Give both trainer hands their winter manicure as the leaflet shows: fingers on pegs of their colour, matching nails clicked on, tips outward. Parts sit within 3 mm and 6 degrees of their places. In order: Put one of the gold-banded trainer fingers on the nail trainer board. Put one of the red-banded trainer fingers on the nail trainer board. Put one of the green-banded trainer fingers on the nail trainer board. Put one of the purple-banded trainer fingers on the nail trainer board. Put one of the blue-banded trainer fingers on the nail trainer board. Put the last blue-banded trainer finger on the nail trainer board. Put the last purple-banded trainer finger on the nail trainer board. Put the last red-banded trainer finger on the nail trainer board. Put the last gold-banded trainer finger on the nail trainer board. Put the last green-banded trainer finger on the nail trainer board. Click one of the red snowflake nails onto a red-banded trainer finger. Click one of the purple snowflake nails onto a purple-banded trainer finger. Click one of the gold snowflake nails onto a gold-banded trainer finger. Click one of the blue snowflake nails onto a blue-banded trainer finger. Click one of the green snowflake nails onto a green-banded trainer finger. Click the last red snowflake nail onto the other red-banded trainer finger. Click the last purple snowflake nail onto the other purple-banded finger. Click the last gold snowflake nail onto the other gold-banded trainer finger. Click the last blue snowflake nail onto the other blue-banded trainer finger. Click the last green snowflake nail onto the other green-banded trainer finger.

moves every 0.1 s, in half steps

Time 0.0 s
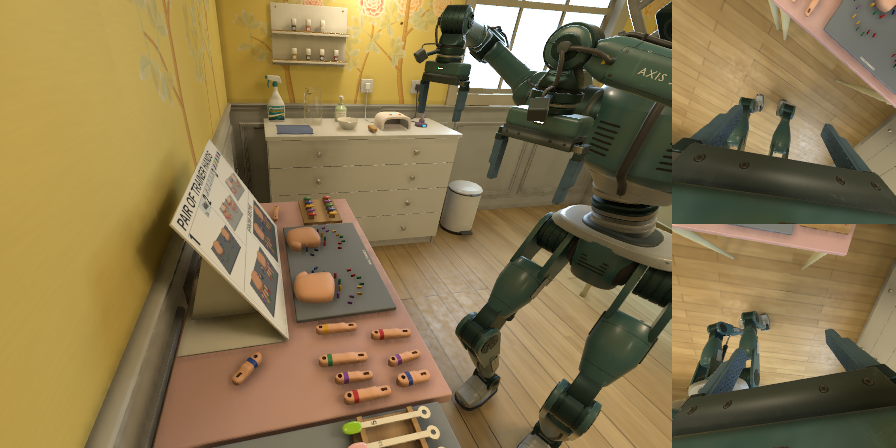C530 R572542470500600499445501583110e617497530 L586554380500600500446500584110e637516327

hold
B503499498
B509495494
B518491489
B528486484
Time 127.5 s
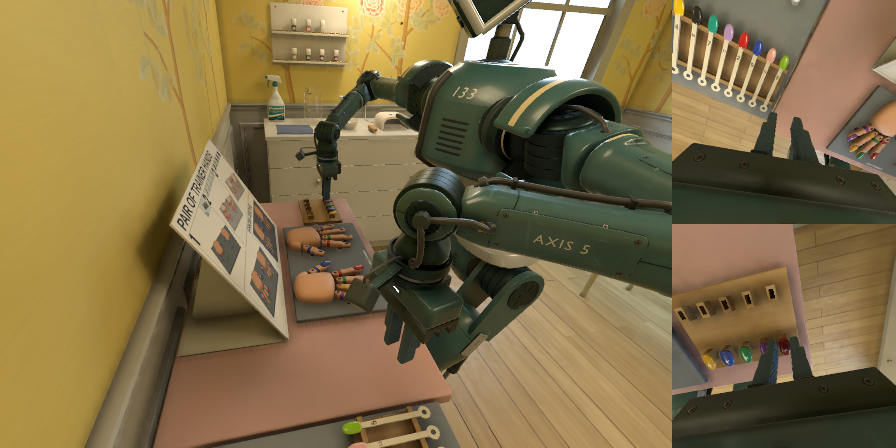C530 R497615491500600500476500597018e533533552 L525590320500600500458500591021e596532292

hold
R500500500500500500482
hold
hold
hold
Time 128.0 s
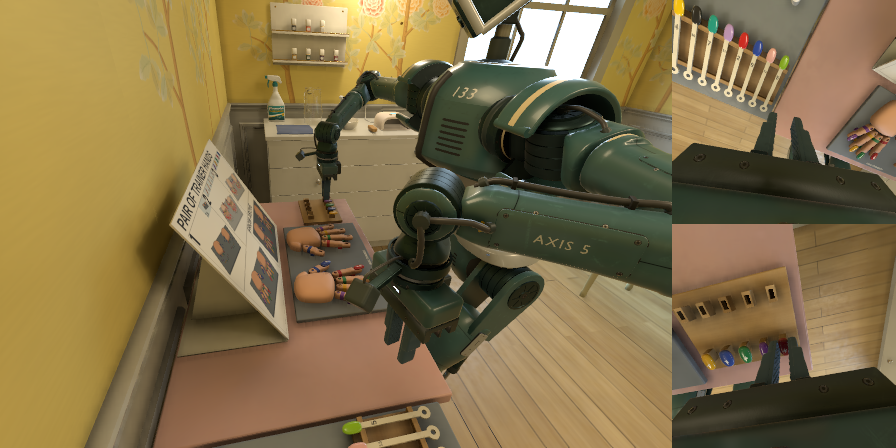C530 R497615491500600500477500597013e533533552 L525590320500600500458500591021e596532292

hold
hold
R500490500
R501478497
R503464483500502500500
R508460464499504498500
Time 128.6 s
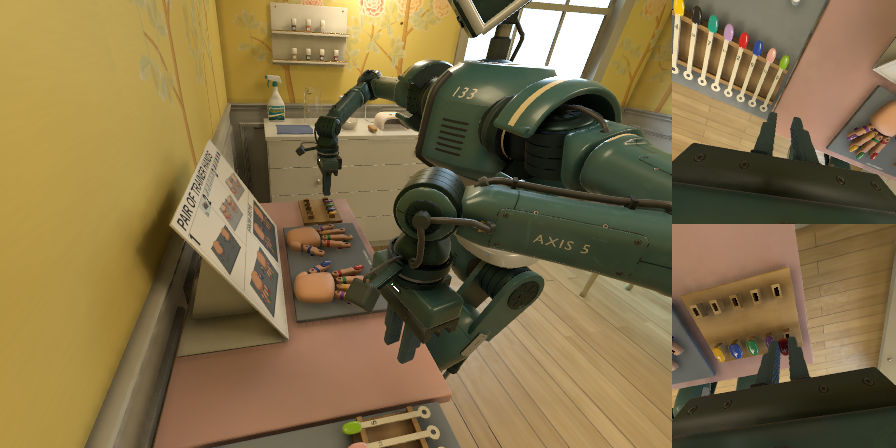C530 R498610489500600500477500597013e534533553 L525589320500600500458500591021e596532292

R513474432500506500500
R520492403500510500500e407498450
R522500389500512500500e390496431
R521500387500512500500
R523500386500510500500
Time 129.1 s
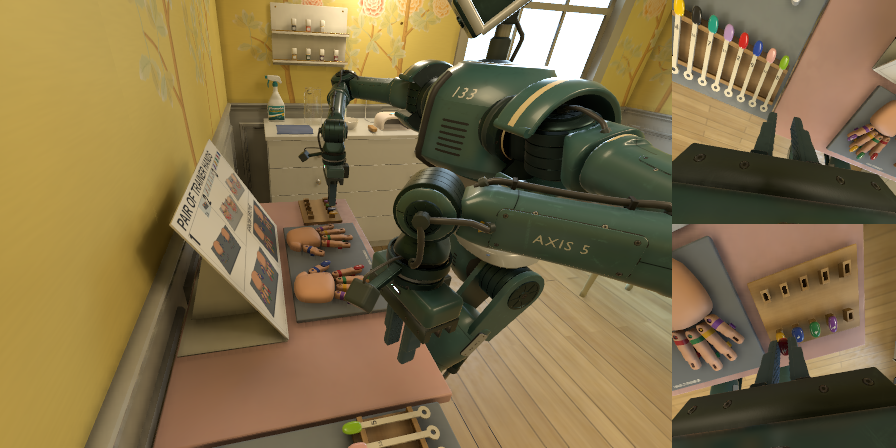C530 R504608463500600501487499599013e510533538 L525590320500600500458500591021e596532292

R524500388498510501500
R524500388498512501500
R524500388498512501500e433514381
R523500391498512501500e446512382
R520500399498510501500e462512388
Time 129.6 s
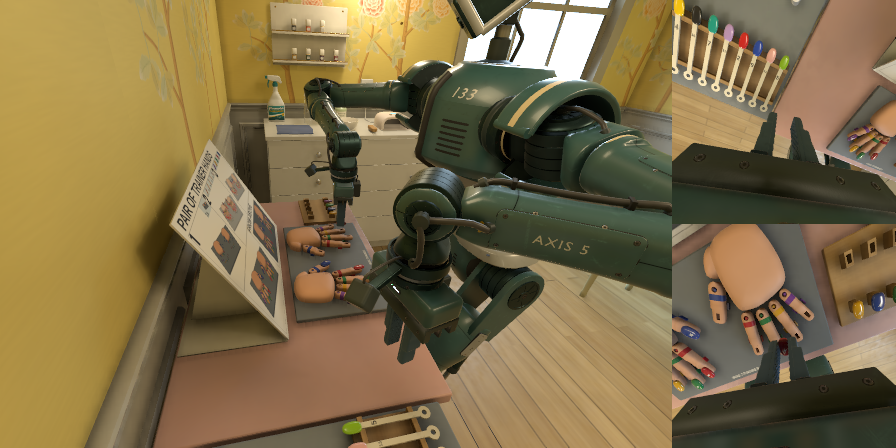C530 R510608433500600501497499600013e490537507 L525590320500600500458500591021e595532292

R517502422497508499500
R512504449
R504504476500502500500
hold
hold
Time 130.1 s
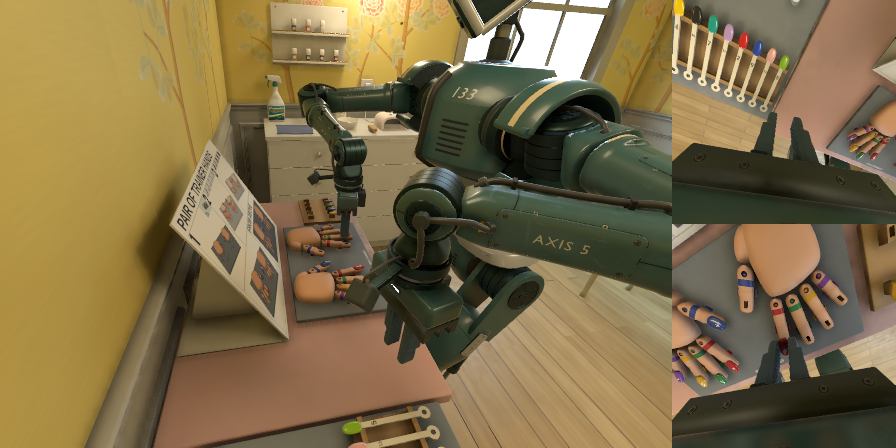C530 R512608424500600501500499600013e487539493 L525590320500600500458500591021e596532292

hold
R509510500
R515520500
R513524501
R504522500
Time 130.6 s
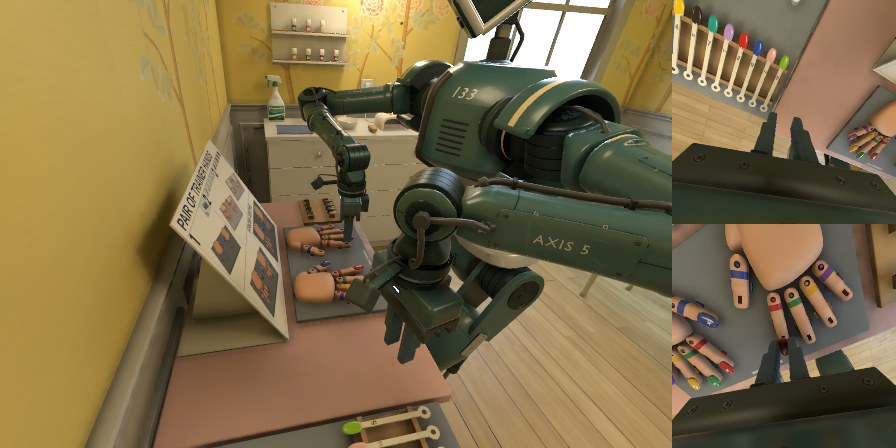C530 R515612424500600500500500600013e487541493 L525590320500600500458500591021e596532292

R500518500
R500516500
R500518500
R500518500
R500514500
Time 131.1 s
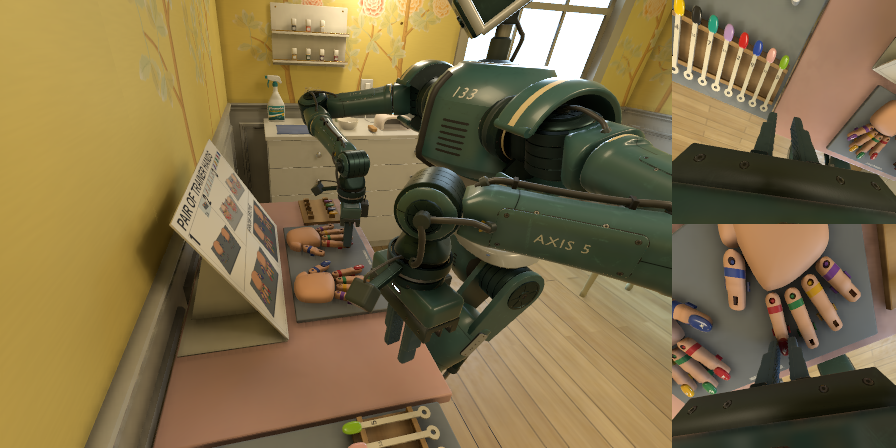C530 R515615424500600500500500600013e487544492 L526589320500600500458500591021e596532292

R500510500
R500500500
R500490500
hold
R500494500498500501500
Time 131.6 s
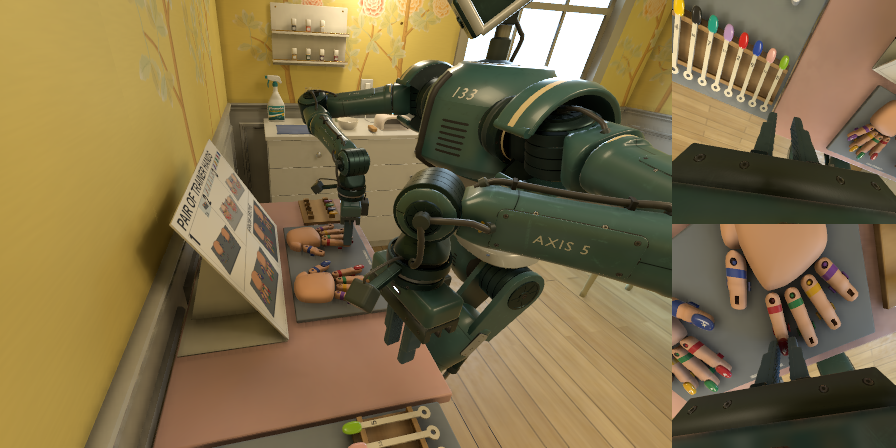C530 R515614424500600500500500600013e487543492 L525590320500600500458500591021e596532292

hold
hold
R500506500
R500510500
R500508500
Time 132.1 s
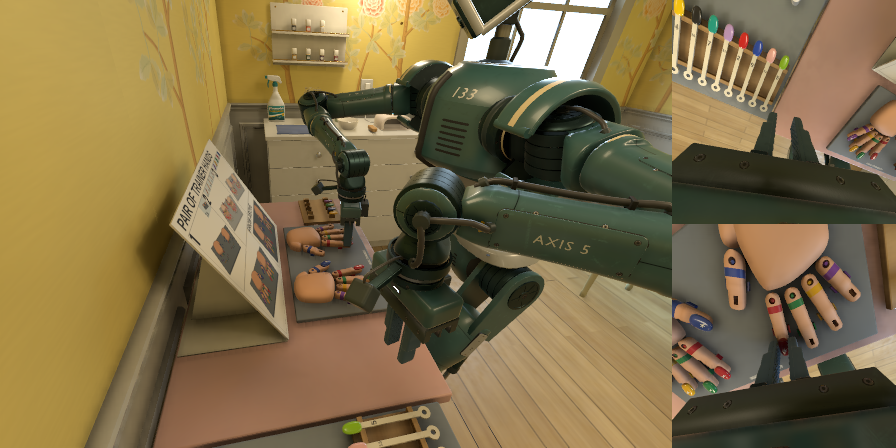C530 R515615424500600500500500600013e487544493 L525590320500600500458500591021e596532292

R500504500500500500510
R500502500500500500506
hold
hold
R500496500
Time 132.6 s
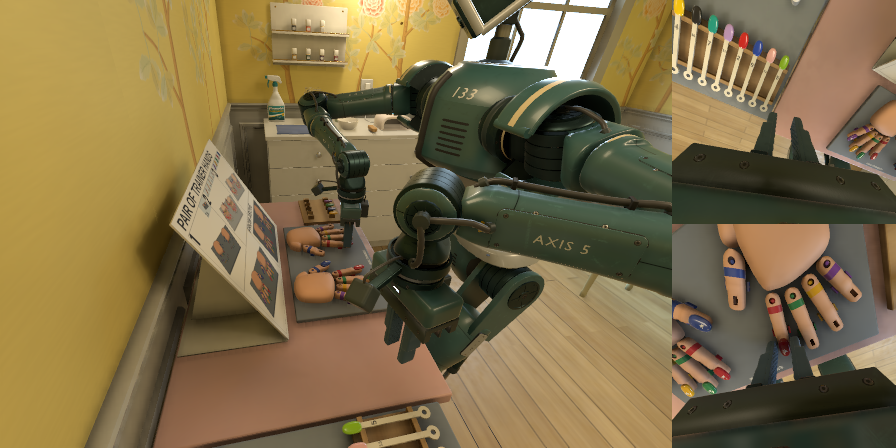C530 R515615424500600499500501600019e487544493 L525590320500600500458500591021e596532292

R499480503e497480499
R497462508e497470508
R490460540500496500500
R480470577500490500497
R476484603499488498500
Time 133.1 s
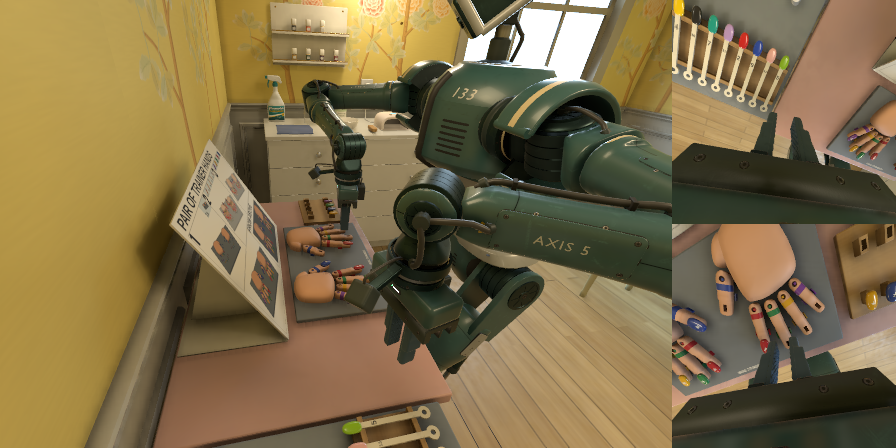C530 R512607435500600499495501600016e489538503 L525590320500600500458500591021e596532292

R473494611501488497500
R472500614502488499500
R471500616502488499500e579478616
R473500615502488499500e589476609
R472500614502488499500
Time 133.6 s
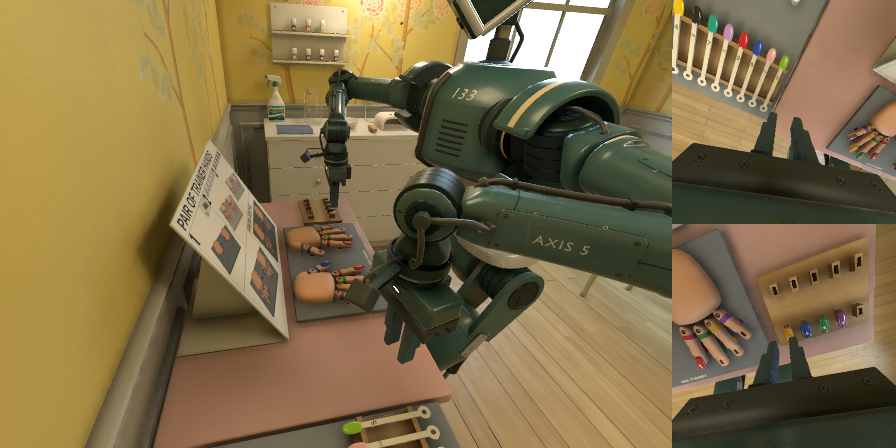C530 R505607463500600499485501599016e508532536 L525590320500600500458500591021e596532292

R473502611500488500500
R476504603500490500500
R484516571503492501500
R491526537
R495522513
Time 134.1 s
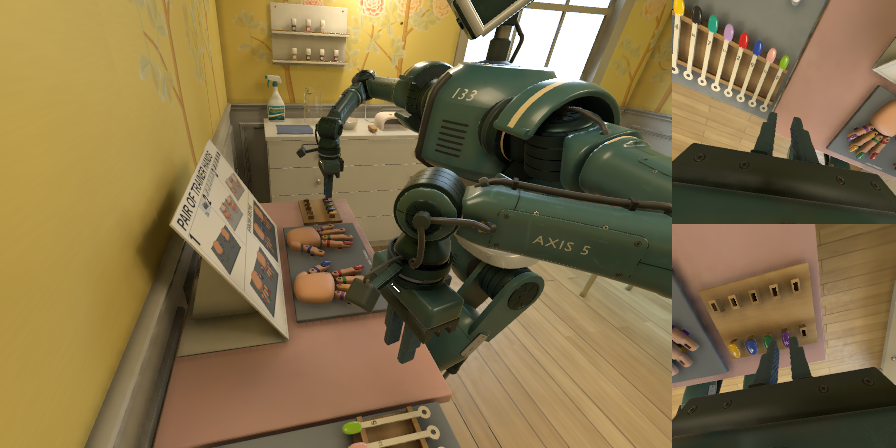C530 R499610484500600500477500597016e529533550 L525589320500600500458500591021e596532292

R498508505
R500500500500500500500
R500500500
hold
R500508500
R501514502
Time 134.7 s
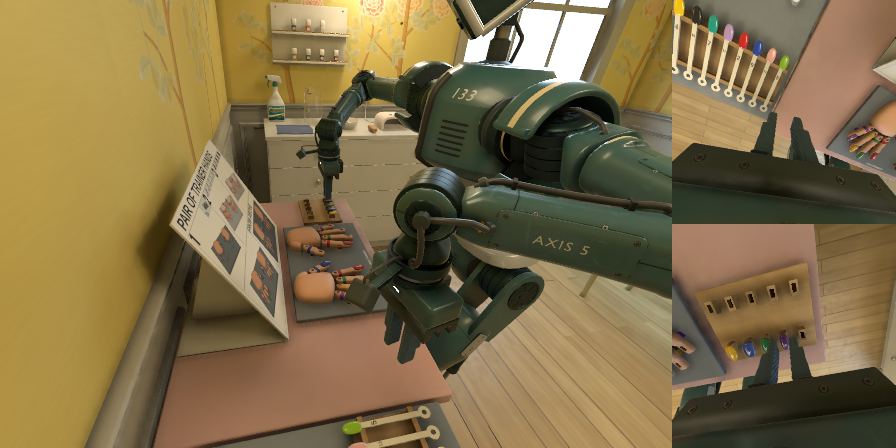C530 R499612485500600500478500597016e529533550 L525590320500600500458500591021e596532292

R501516502
R500514500
R500510500
R500506500
hold
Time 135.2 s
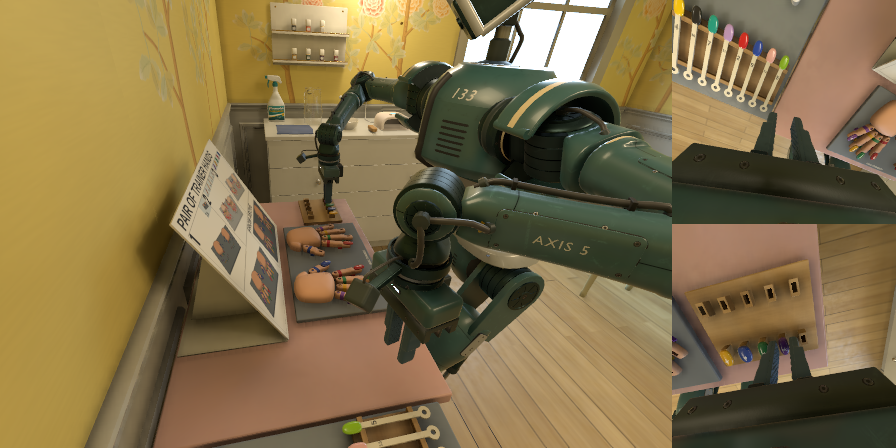C530 R499615485500600500478500597016e528534550 L525590320500600500458500591021e596532292

hold
R500500500500502500484
hold
hold
hold
hold
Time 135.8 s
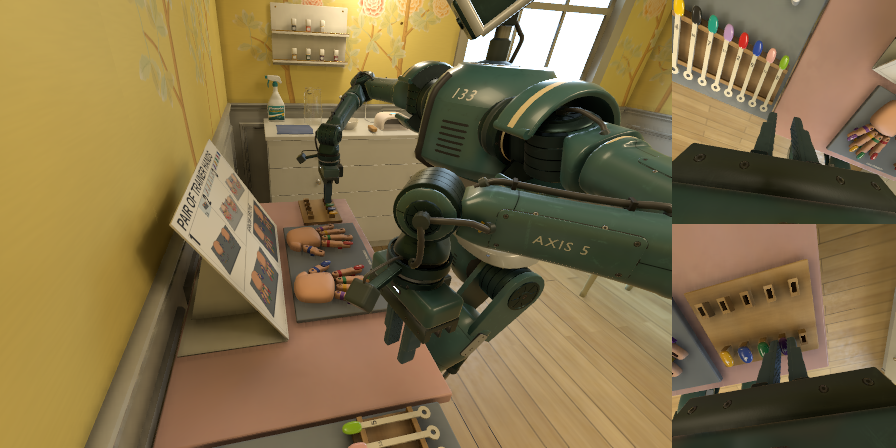C530 R499615485500600500478500598011e528534550 L525590320500600500458500591021e596532292

hold
R499488498
R499474494500498500500
R501462473500490500500
R503462444500480500500e450488472
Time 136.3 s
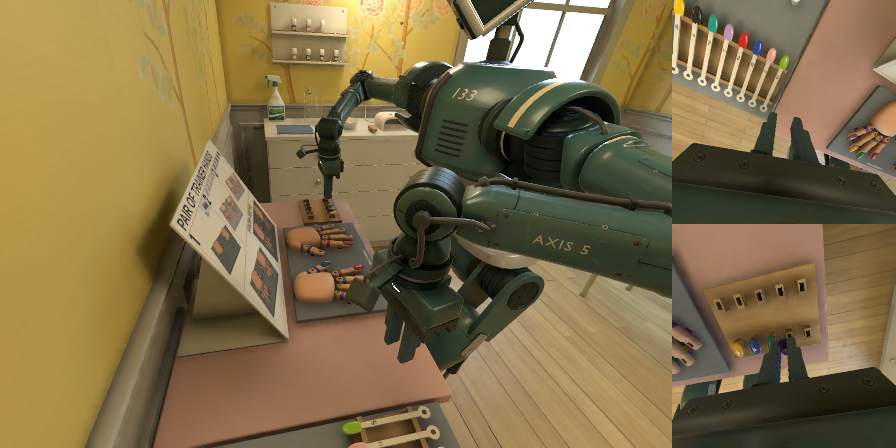C530 R499609481500600500473500596011e527533550 L525589320500600500458500591021e596532292

R503476409500468500500e410488442
R504492384500460500500
R505500375500458500500
R507500380500460500500
R506502407499468498500
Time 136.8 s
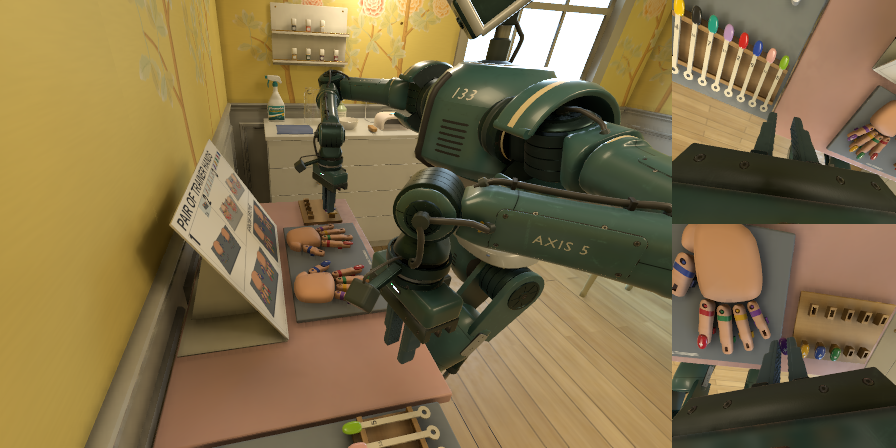C530 R501607451500600501441499581011e500532526 L525590320500600500458500591021e596532292

R504506437497478499500
R501504469
R500502491498496501500
R500500500
hold
R501502502
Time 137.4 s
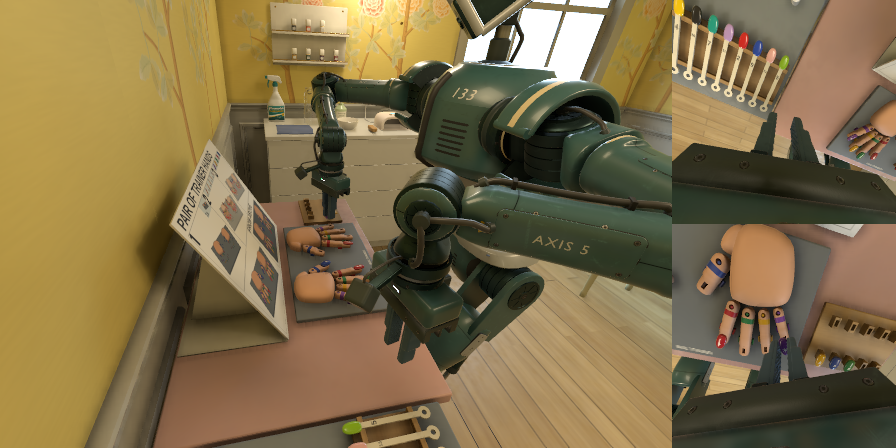C530 R502608445500600500436500576011e495534518 L525590320500600500458500591021e596532292

R505510506
R511520510502502499500
R510524507e498504496
R503522503e498502495
R500518500e498506496
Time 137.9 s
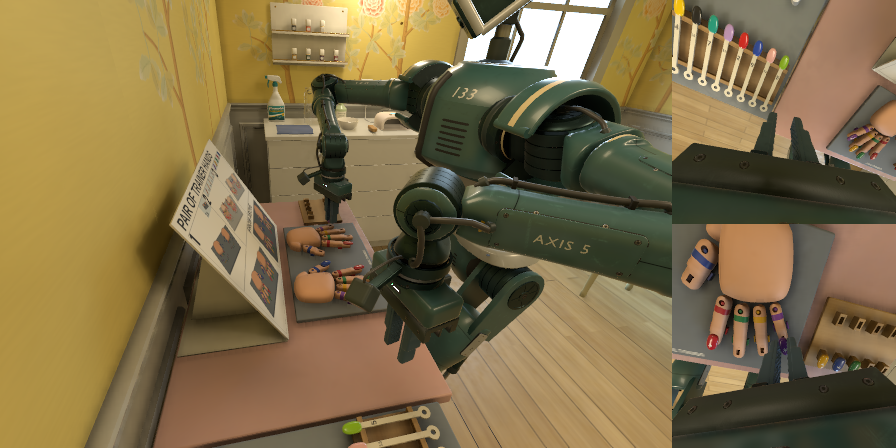C530 R503612447501600501436500577011e495535518 L525589320500600500458500591021e596532292

R500516500
R500516500
R501518502
hold
R501508502500500500500
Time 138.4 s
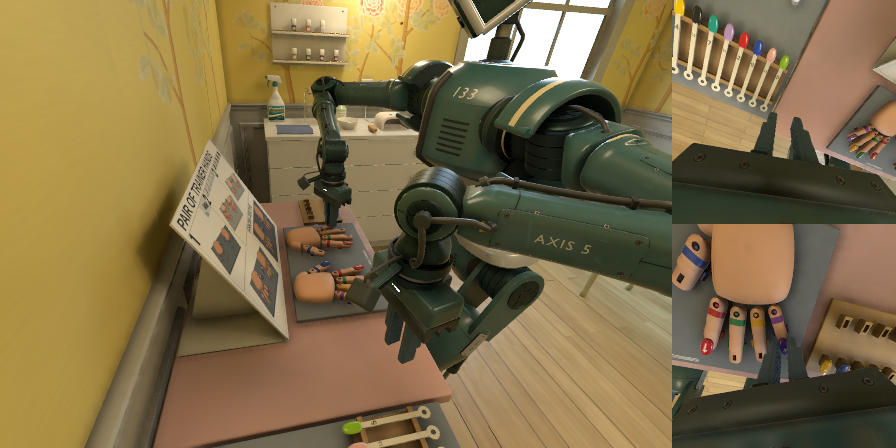C530 R503615447500600500436500577011e495537518 L526589320500600500458500591021e596532292

R500498500
R500490500
R500488500
hold
hold
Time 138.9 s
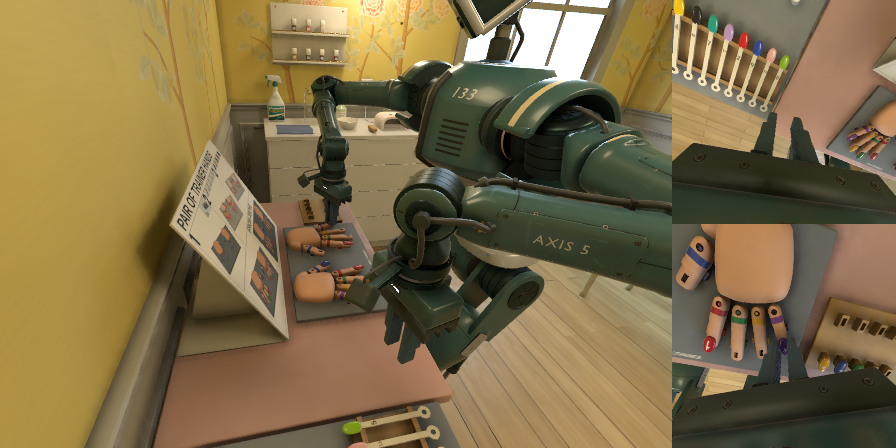C530 R503614447500600500436500577011e495536518 L525590320500600500458500591021e596532292

hold
R500506500
R500510500
R500508500
R500504500500500500510
R500502500500500500508
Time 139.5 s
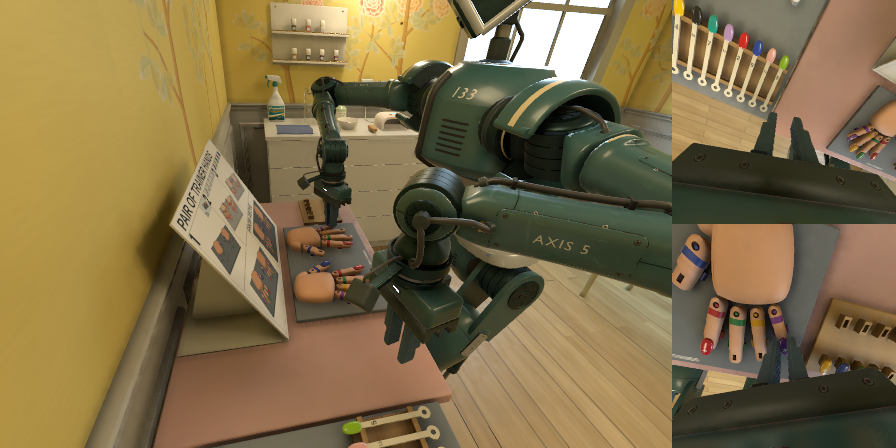C530 R503615447500600500436500577015e495537518 L525590320500600500458500591021e596532292

R500500500
hold
R500496500
R499474503500502500500
R497454512500510500500
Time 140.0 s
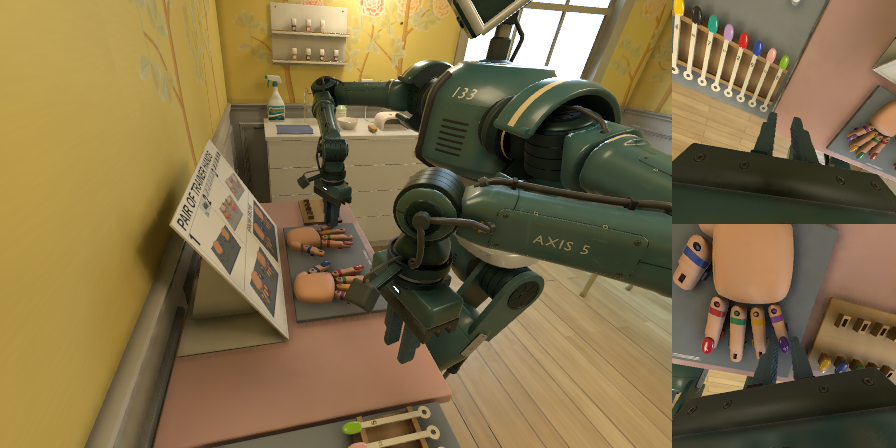C530 R503613447500600500437500577019e495536519 L525590320500600500458500591021e596532292

R488460551500542500500
R481480588500572500497
R482506581500564500500
R489524549501538502500
R496522520501516502500
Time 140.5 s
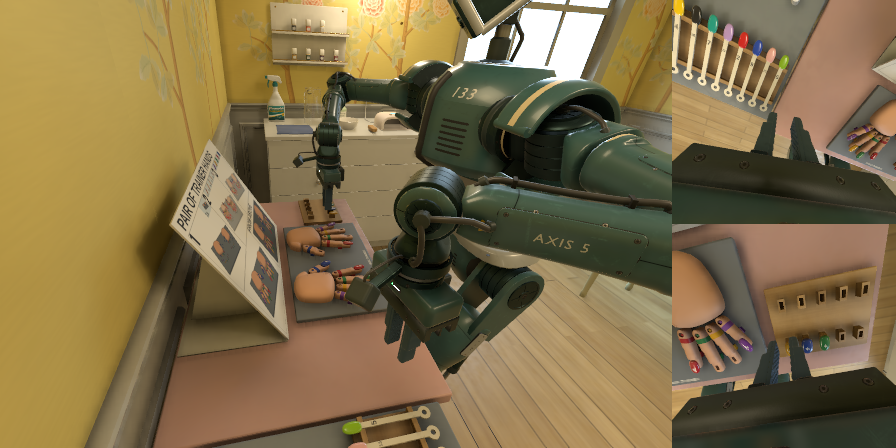C530 R499610463500600500476500597016e507534535 L525589320500600500458500591021e596532292

R498508505
R500502500502500499500
hold
R500500500500500500500
hold
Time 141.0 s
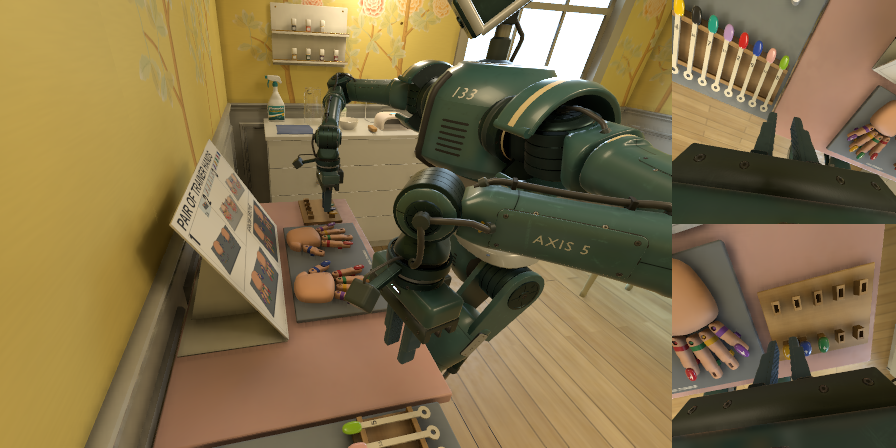C530 R499611463500600500478500598016e508535535 L525590320500600500458500591021e596532292

hold
hold
R500508500e497496497
R503516501
R503518501
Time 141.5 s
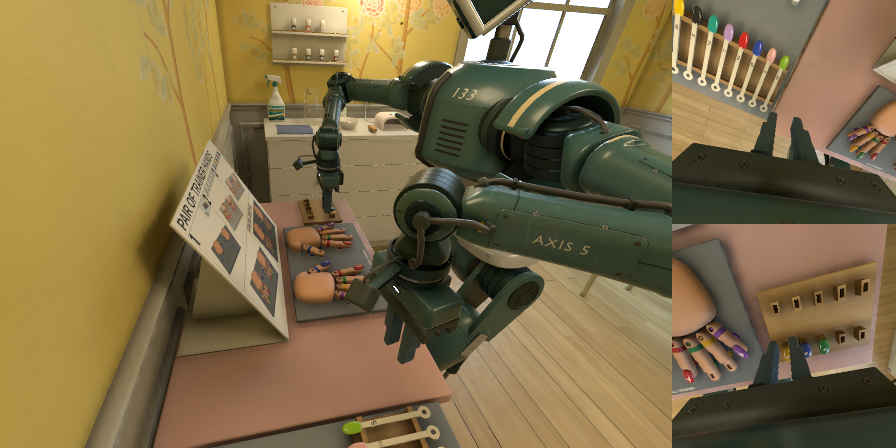C530 R499613463500600500478500598016e507534535 L525590320500600500458500591021e596532292

R504516500
R509510500
R514504502
R518500505
R518500505
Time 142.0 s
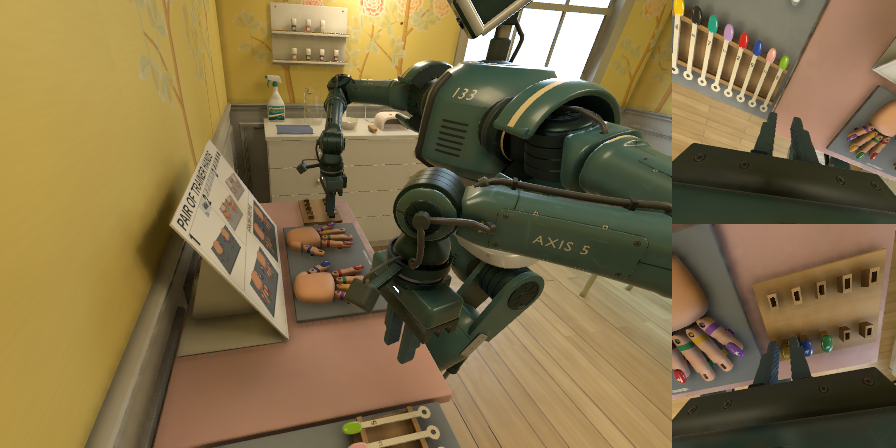C530 R502615464500600500478500598016e508536535 L525590320500600500458500591021e596532292

R512500503
R507500501
hold
hold
R500500500500500500484
hold
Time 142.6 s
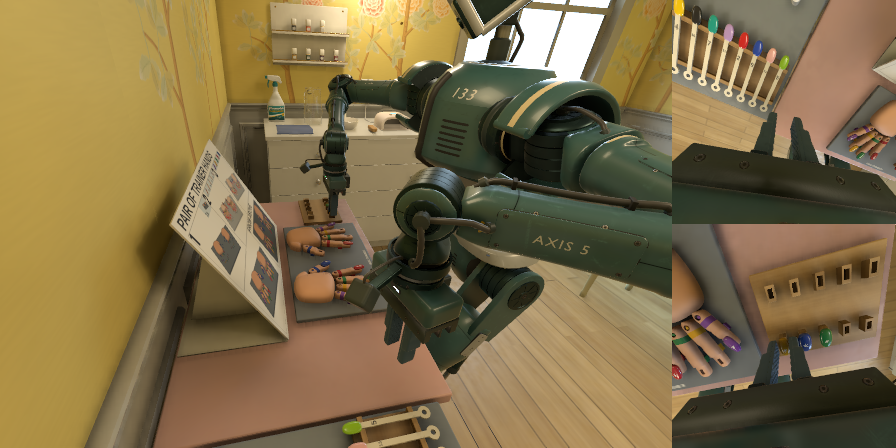C530 R504615464500600500478500598014e508536536 L525590320500600500458500591021e596532292

hold
hold
hold
hold
R500488500
R500474496500498500500
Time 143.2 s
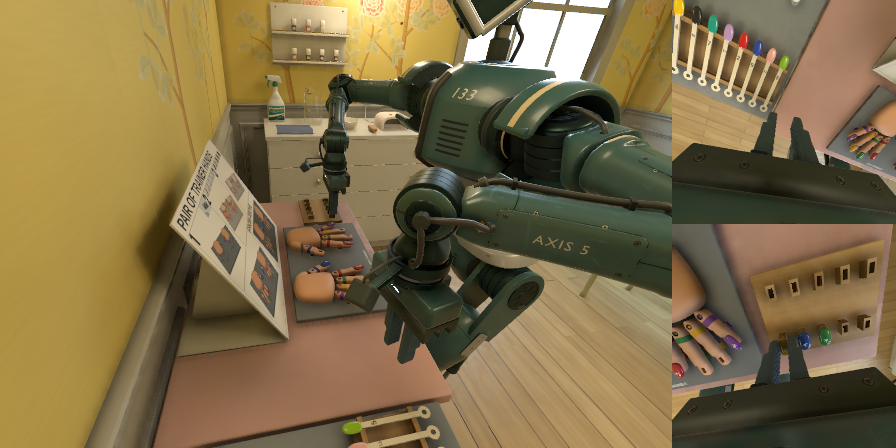C530 R504613464500600500478500598012e509536536 L525590320500600500458500591021e596532292

R504464476500492500500
R511462447500486500500
R517474416500478500500e433490421
R520490399500472500500
R519502412500476500500
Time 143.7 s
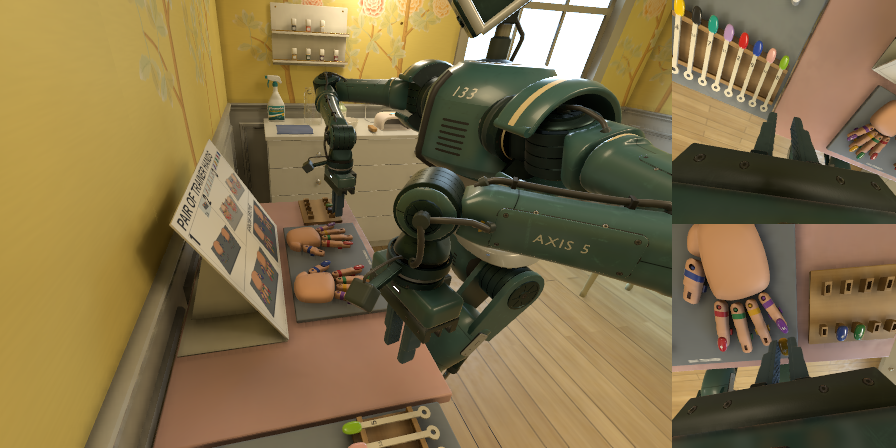C530 R508607446500600501461499592012e496533520 L525590320500600500458500591021e596532292

R514506439499484498500
R506504471
hold
R500500500498500501500
hold
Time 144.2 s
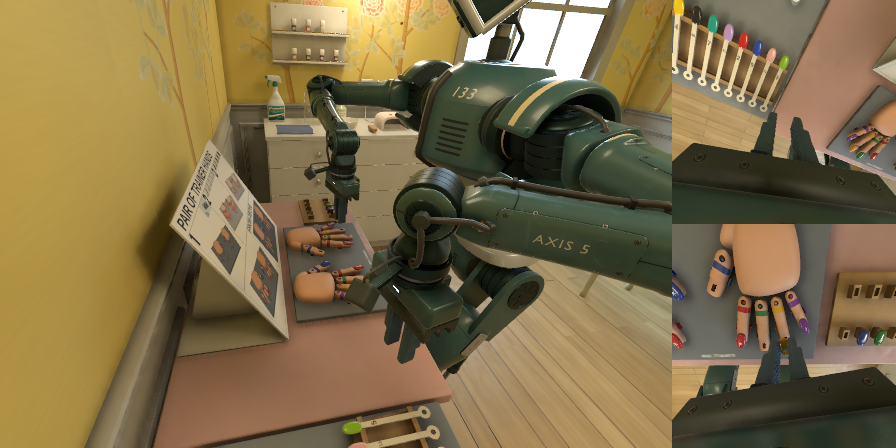C530 R509608440500600500456500590012e492535512 L525590320500600500458500591021e596532292

hold
R508510503
R515520509
R512524508
R503522503
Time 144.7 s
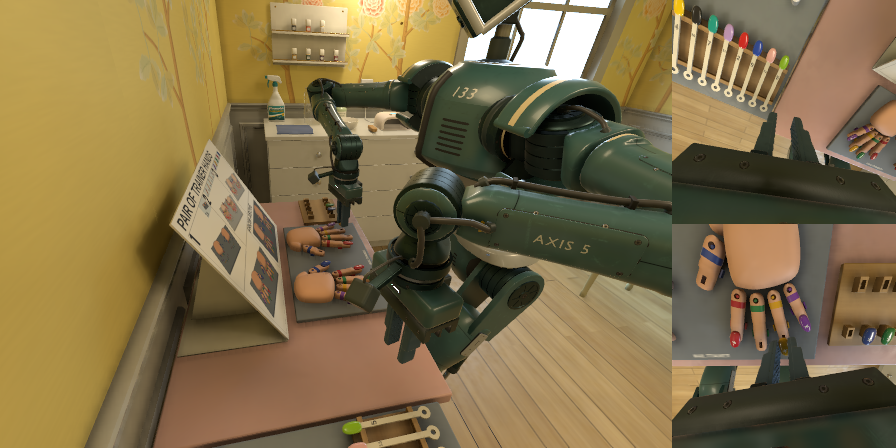C530 R511611441500600500456500590012e492537512 L525590320500600500458500591021e596532292

R500518500
R498516501
R500518500
R500518500
R500512500
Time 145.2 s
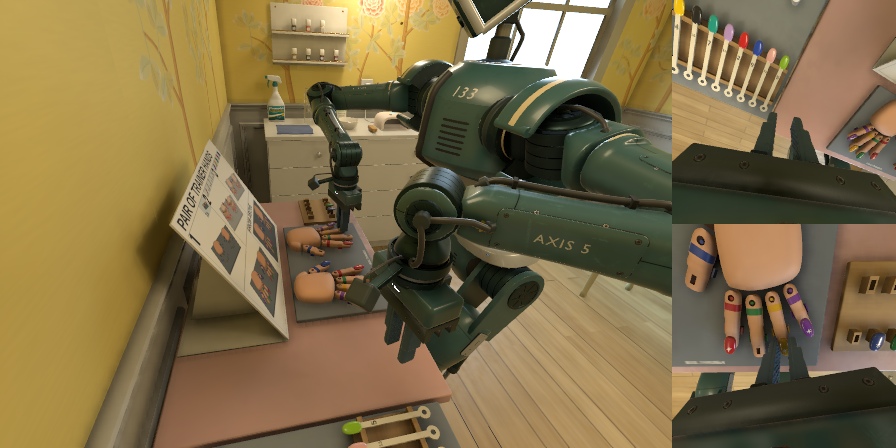C530 R511615441500600500456500590012e492540512 L525589320500600500458500591021e596532292

R500508500
R500498500
R500488500
R500488500
hold
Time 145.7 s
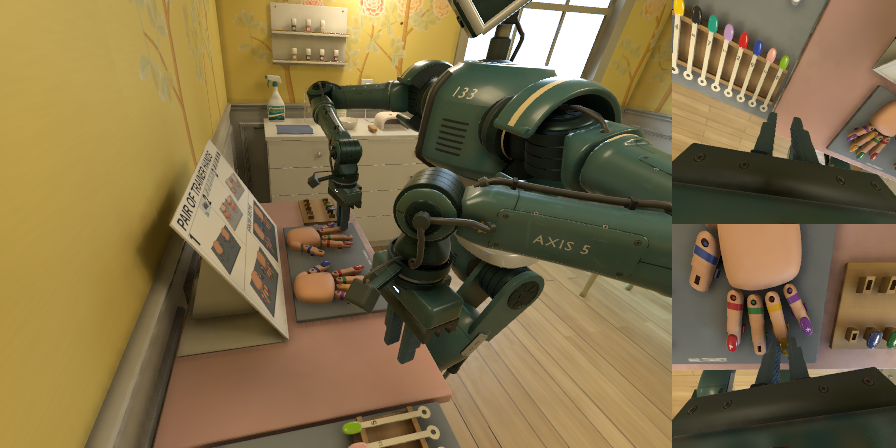C530 R511614441500600500456500590012e492539512 L525590320500600500458500591021e596532292

R500498500
Re498492495
hold
hold
hold
hold
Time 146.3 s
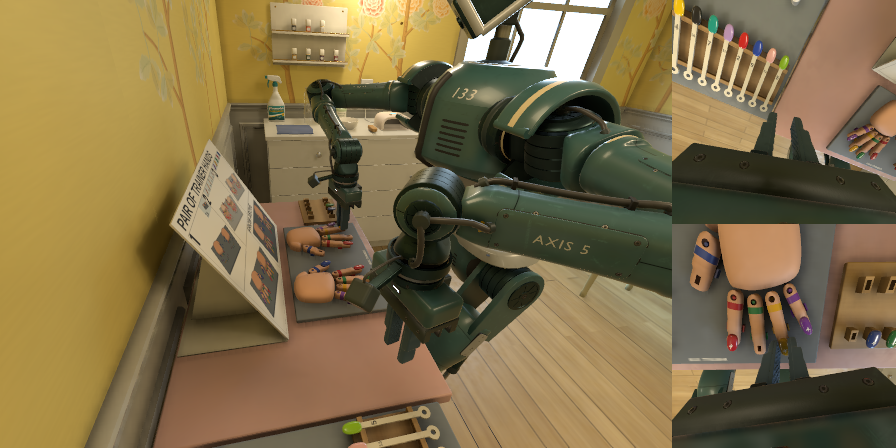C530 R511613441500600500456500590012e492538512 L525589320500600500458500591021e596532292

R500506500
R500512500
R500510500
R500504500500500500510
R500500500500500500507
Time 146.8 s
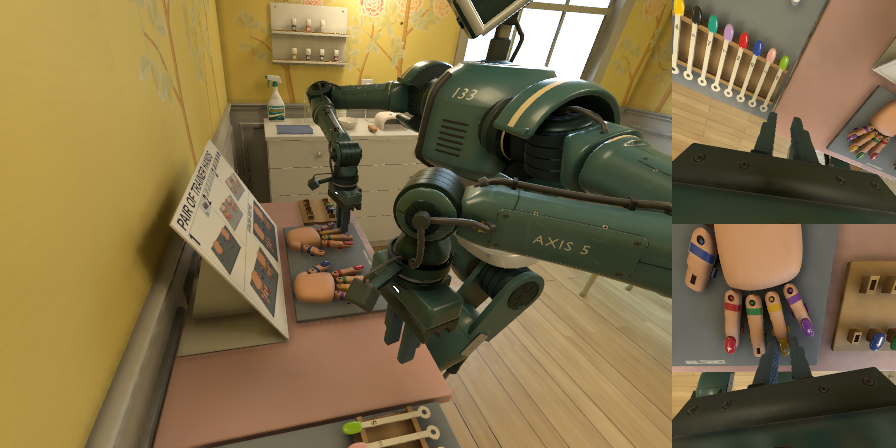C530 R511615441500600500456500590021e492539512 L525590320500600500458500591021e596532292

hold
hold
R500496500
R499474503
R492454512500502500500
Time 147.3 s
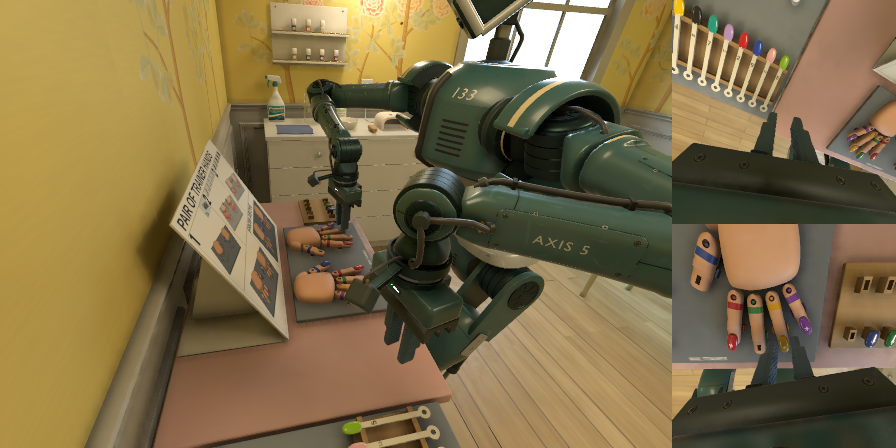C530 R511611442500600500456500590019e492538512 L525590320500600500458500591021e596532292

R477460550500512500500
R459478593500522500500
R449492615500526500500
R450500613502524499500e587484605
R465516582502518499500e561490562
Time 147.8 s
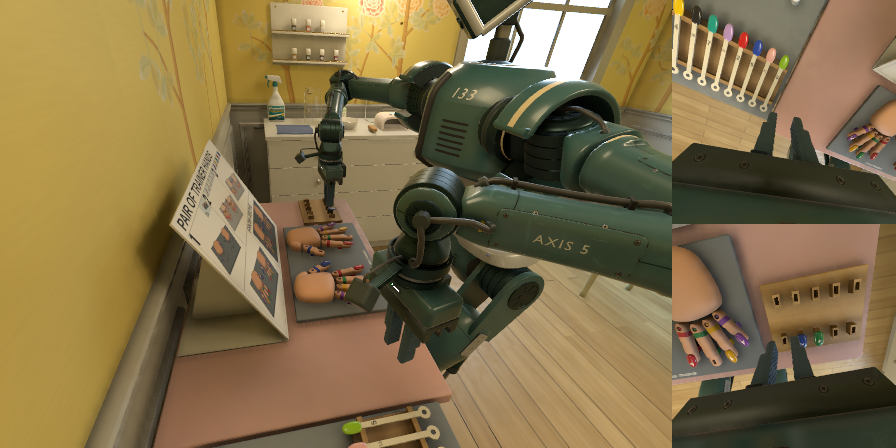C530 R501607464500600500473500596019e509532537 L525590320500600500458500591021e596532292

R479528547502510499500e531502530
R491522519503504501500
R496508506501502502500
hold
hold
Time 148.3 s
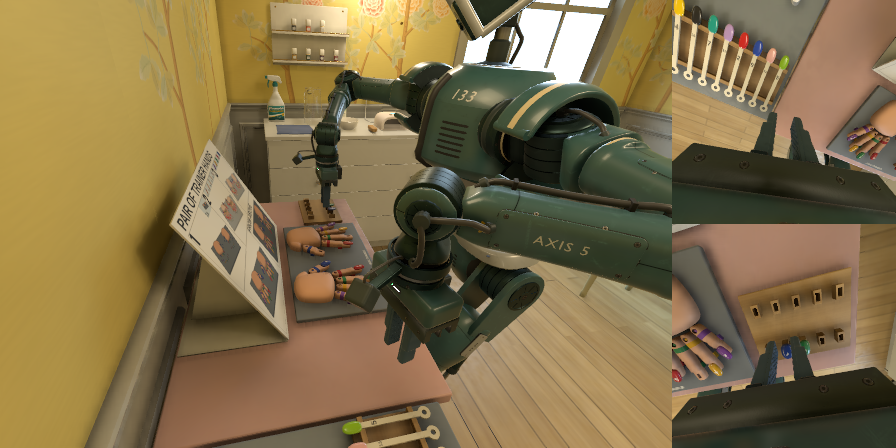C530 R498611470500600500478500597019e513533541 L525589320500600500458500591021e596533292

hold
hold
hold
R499500498
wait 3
R500508500
R500518500
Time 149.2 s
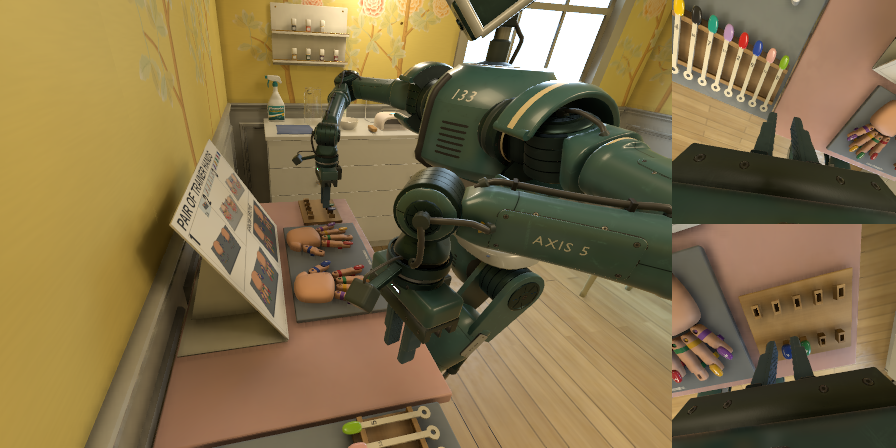C530 R498611470500600500478500597019e513533540 L525590320500600500458500591021e596533292

R501520502
R503514501
R510508502
R514504502
R517502503
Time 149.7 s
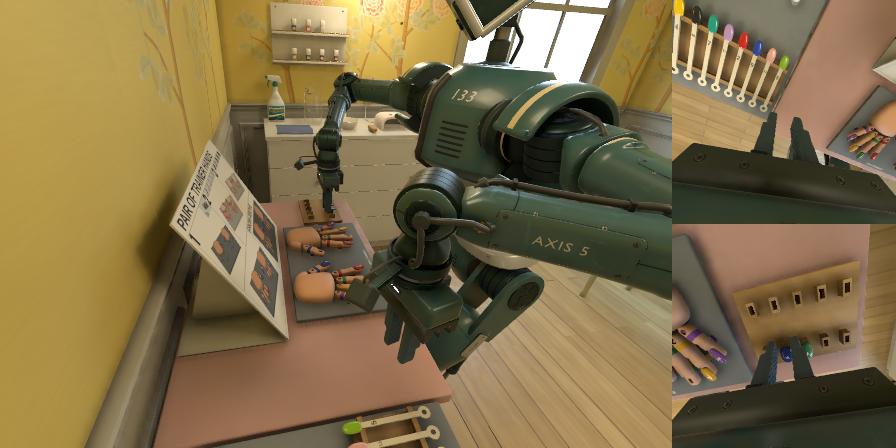C530 R500615470500600500478500597019e513535540 L525590320500600500458500591021e596533292

R517500503
R512500503
R508500503
hold
hold
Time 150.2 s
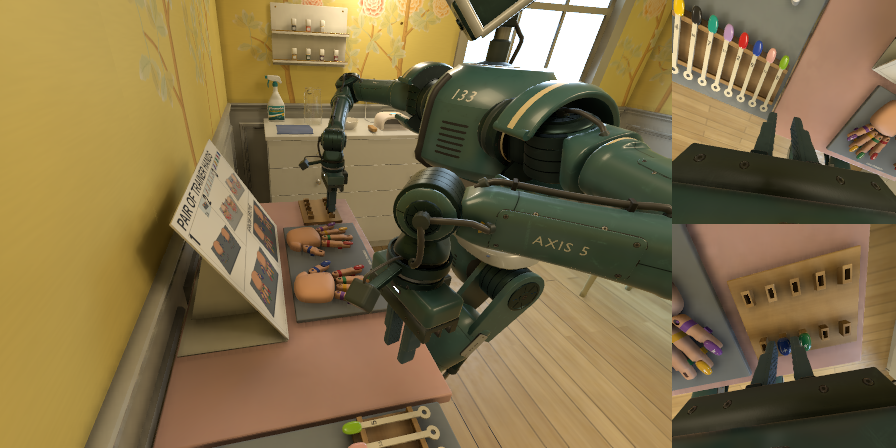C530 R503615471500600500478500597019e515535541 L525590320500600500458500591021e596533292

R500500500500500500481
hold
hold
hold
hold
hold
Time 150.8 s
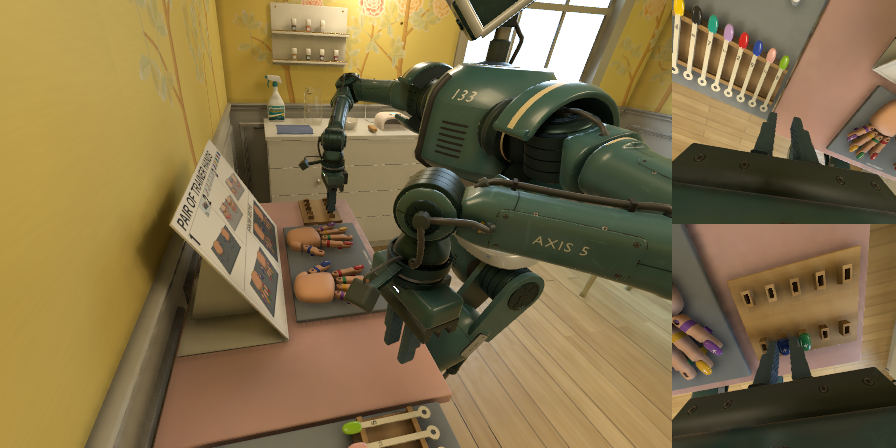C530 R503615471500600500478500597016e515535541 L525590320500600500458500591021e596533292

R500488500
R500476496
R498464481500506500500
R496460462500512500500
R490472430500520500500
